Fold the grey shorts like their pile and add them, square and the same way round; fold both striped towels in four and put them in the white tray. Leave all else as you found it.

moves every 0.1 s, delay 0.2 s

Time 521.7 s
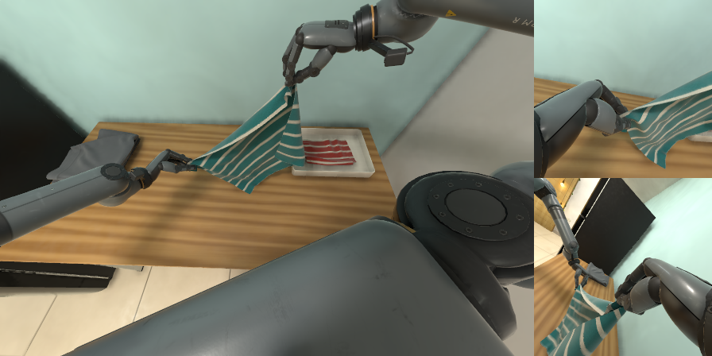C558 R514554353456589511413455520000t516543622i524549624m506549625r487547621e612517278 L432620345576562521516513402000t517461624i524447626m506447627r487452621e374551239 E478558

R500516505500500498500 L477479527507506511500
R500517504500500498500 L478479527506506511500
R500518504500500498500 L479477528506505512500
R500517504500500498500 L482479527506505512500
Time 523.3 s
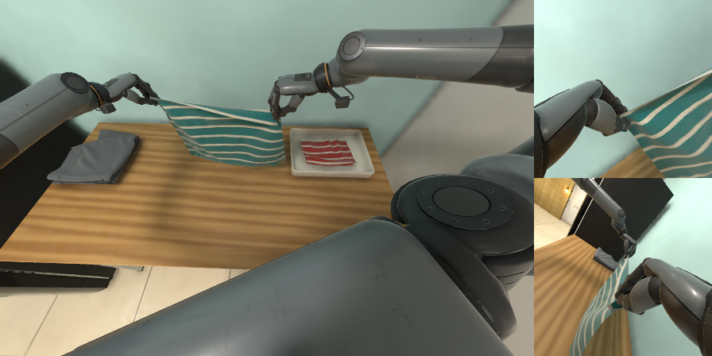C558 R507584361466594508409465521000t516544622i524549624m506550625r487547621e608524296 L404589390530585544477551417000t517461624i524447626m506447627r487452621e383551261 E478558

R496505500 L498494507503500503500
R498503500 L499497504502500502500
R499502500
hold
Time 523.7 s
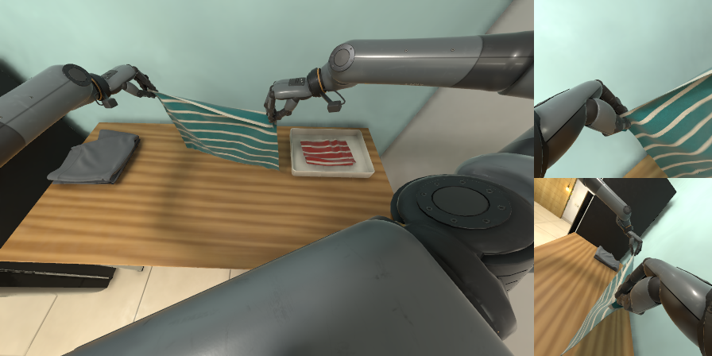C558 R505586361467594508408466521000t516544622i524549624m506550625r487547621e607526299 L403587394525584547474553419000t517461624i524447626m506447627r487452621e385551264 E478558

L500500500
hold
hold
hold
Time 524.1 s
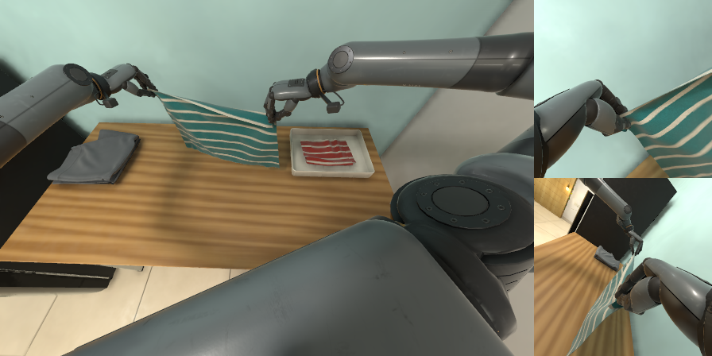C558 R505587361467594508408466521000t516544622i524549624m506550625r487547621e607526299 L403587394525584548474553420000t517461624i524447626m506447627r487452621e385551264 E478558

hold
hold
hold
hold
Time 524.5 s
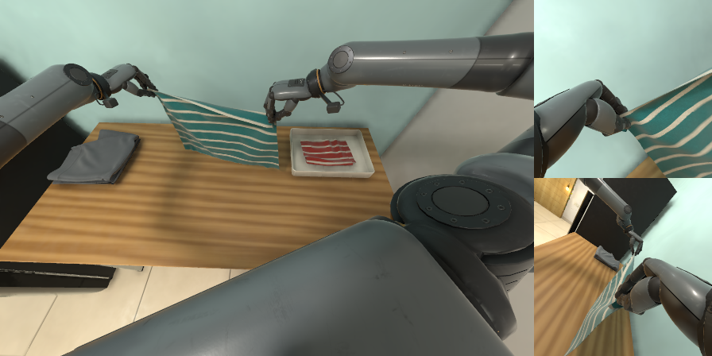C558 R505587361467594508408466521000t516544622i524549624m506550625r487547621e607526299 L403587394525584548474553420000t517461624i524447626m506447627r487452621e385551264 E478558

hold
hold
hold
hold
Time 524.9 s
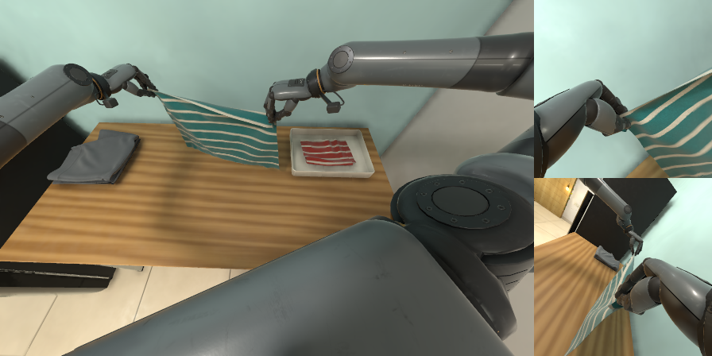C558 R505587361467594508408466521000t516544622i524549624m506550625r487547621e607526299 L403587394525584548474553420000t517461624i524447626m506447627r487452621e385551264 E478558

hold
hold
hold
hold
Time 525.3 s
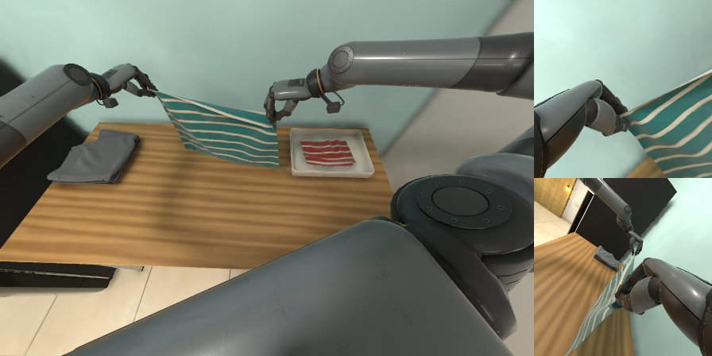C558 R505587361467594508408466521000t516544622i524549624m506550625r487547621e607526299 L403587394525584548474553420000t517461624i524447626m506447627r487452621e385551264 E478558

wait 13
R500502501 L500502501500500501500
R501505503499499501500 L501505502
R502509505499498501500 L502509504501499501500
R502514506499497501500 L503513506501499501500
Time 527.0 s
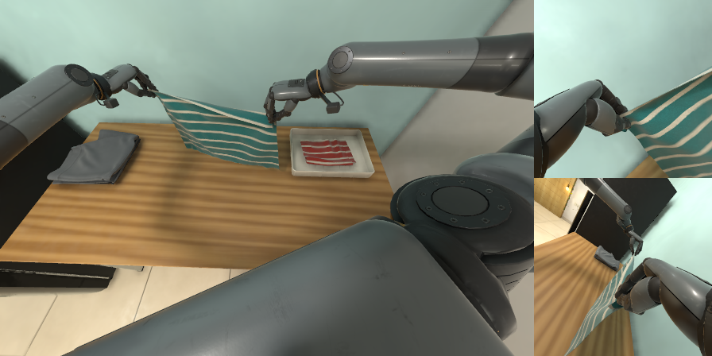C558 R505587362467594508408466521000t516544622i524549624m506550625r487547621e607526299 L403587395524584548473553420000t517461624i524447626m506447627r487452621e385551265 E478558

R502518505498496501500 L502517505502499502500
R501521502497496502500 L501520503502498503500e502504503
R499523496497495502500 L500523497502498503500e498501497
R498524491498494502500 L498523491503498503500
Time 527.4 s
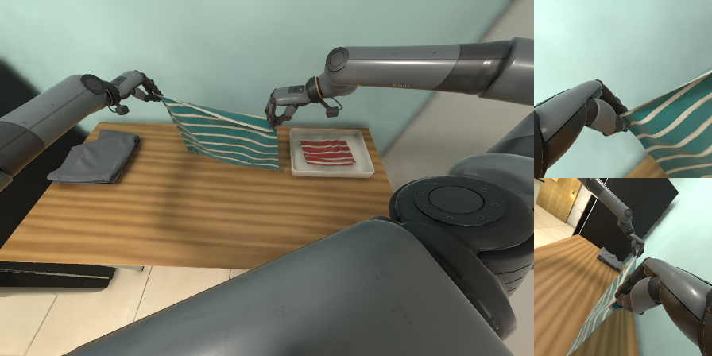C558 R505595364464593503408464517000t516544622i524549624m506550625r487547621e605530304 L404595397521584550473554420000t517461624i524447626m506447627r487452621e387554266 E478558

R496524485497493502500 L496523485503497503500
R494524482497493503500 L495522482502497503500
R494523481497494502500e496510508 L496521482502498503500
R495523481497494501500e497511506 L496522482501499503500
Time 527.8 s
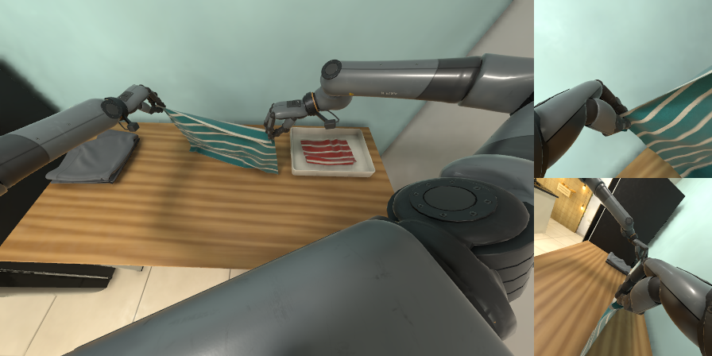C558 R504604359461592496408462510000t516544622i524549624m506550625r487547621e605534306 L403603392515583554474556421000t517461624i524447626m506447627r487452621e385552264 E478558

R494521482497494501500e499518504 L495521482501499503500
R493521480497494502500e500521502 L494521481501498503500
R493520479497495502500e501522500 L494519480501498502500
R493520478497495501500e499522500 L494520479501498502500
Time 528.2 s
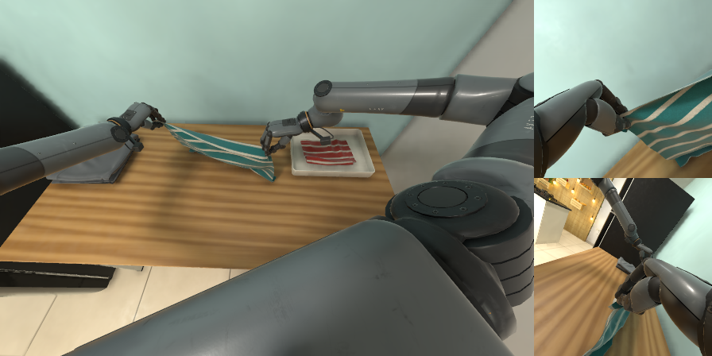C558 R501614351460591488409460503000t516544622i524549624m506550625r487547621e604541309 L400613384510582556474557422000t517461624i524447626m506447627r487452621e383547261 E478558

R494520478497494501500e498517502 L494519479501498503500
R493519479497494502500 L494519479501499503500
R493519479497495502500 L493520478501499502500
R493519479497494501500t507534480e496521501 L494519479501498502500
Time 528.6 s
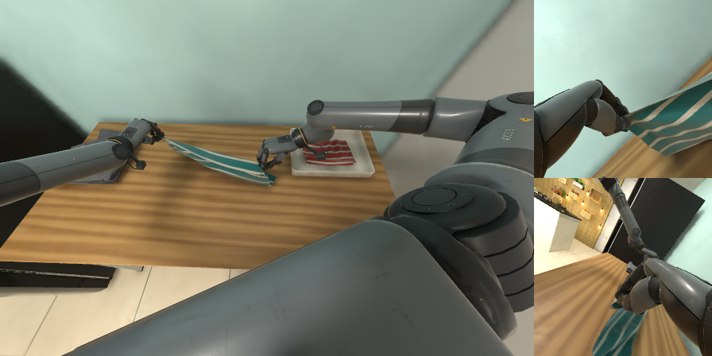C558 R497625340459589479410457496000t515544622i524549624m506550625r487547621e603552310 L397623374505581558474557422000t517461624i524447626m506447627r487452621e380546256 E478558

R493519480496493501500e495524501 L494519479501498503500
R494518481496492501500 L494519479501498503500
R494518481496491501500 L494519479501498503500
R493518481496491501500 L494518479
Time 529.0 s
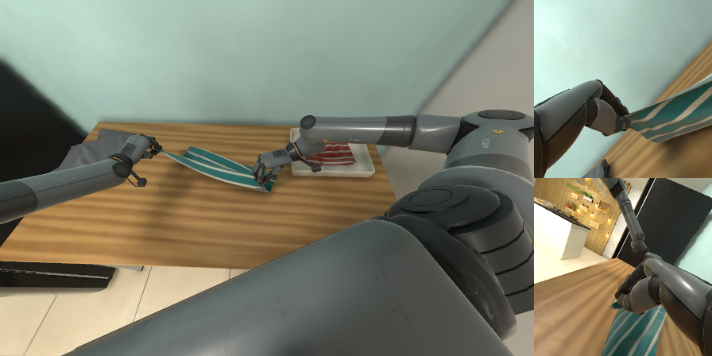C558 R495632332459587471411455491000t515544622i524549624m506550625r487547621e601559310 L394630366501581559474557422000t517461624i524447626m506447627r487452621e378547253 E478558

R493517481495491501500 L494519479500499502500
R493517482495491501500 L493519479501498503500
R493517481495490501500 L494519478501498503500
R494517481495490501500 L495518479501498503500e499505495
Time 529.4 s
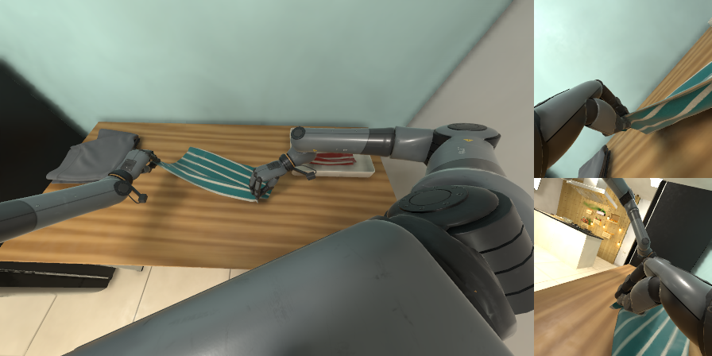C558 R492640323463584460414453482000t515544622i524549624m506550625r487547621e597568312 L391638357496580560474557422000t517461624i524447626m506447627r487452621e377550248 E478558

R494515482496491502500 L494517480501498502500
R494515483496492501500 L494517480500499502500
R495513485496493501500 L495515482500499502500
R495510488497494501500 L496511486501499502500
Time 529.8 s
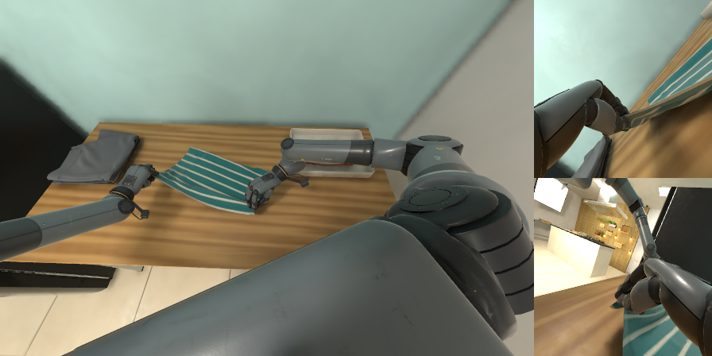C558 R489648314467580449418449473000t515544622i524549624m506550625r487547621e590577313 L388647347491579561474557422000t517461624i524447626m506447627r487452621e376553245 E478558

R497507492498496500500 L497508489
R498504495499497500500 L498505493500499501500
hold
hold
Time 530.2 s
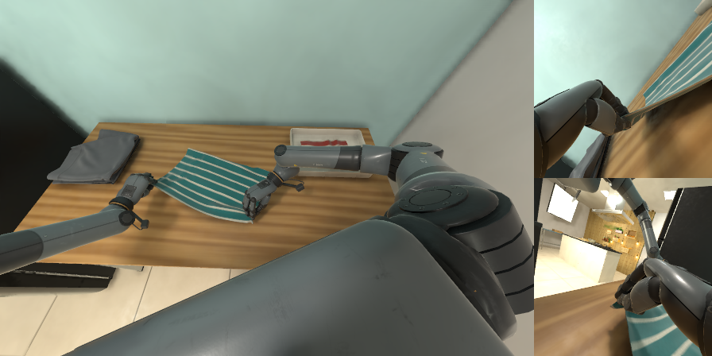C558 R487652309471577443421447469000t515544622i524549624m506550625r487547621e585583314 L386652342488578561474557422000t517461624i524447626m506447627r487452621e375556242 E478558

hold
R500500500
hold
hold
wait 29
